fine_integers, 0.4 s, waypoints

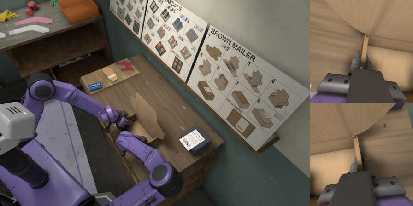R 488 -118 844, 50 -22 -84, -27 -96 8, 17. L 544 82 845, 53 -12 -84, -26 -96 -3, 14. Base. Camera 110 -479 1884, 48 40 -78, 63 -78 -1
48756,-11754,84431,28458,-3635,8249,1720,54383,8211,84456,29365,-4060,8762,1375,0,0,0

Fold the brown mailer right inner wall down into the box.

49035,-11776,83610,28239,-3567,8391,4021,54623,8370,83206,29439,-4152,8918,3975,-6,0,-4
